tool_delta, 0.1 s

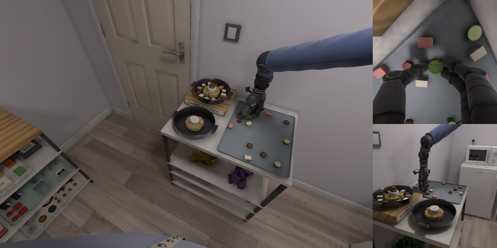R 374 711 703, 0 100 0, 93 0 36, 30, tips 0 -27 176, 15 26 178, -15 25 178. Camera 740, 0 75 67, 100 0 0

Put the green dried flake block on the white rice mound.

R503490481500500500485t500503499i500499499m500497499
